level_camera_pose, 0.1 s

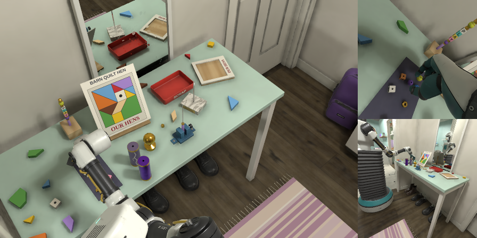R -367 1179 751, 0 100 0, -71 0 70, 14, tips 15 26 125, 15 67 125, 6 43 74, -10 40 66, -21 39 60. Base. Camera 2019, -1 78 62, 100 2 0
R408795438500600500429500570014t500500500i500500500m500500500r500500500l500500500 B500500500

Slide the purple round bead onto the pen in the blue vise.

R408799438500600500429500570013t501500500
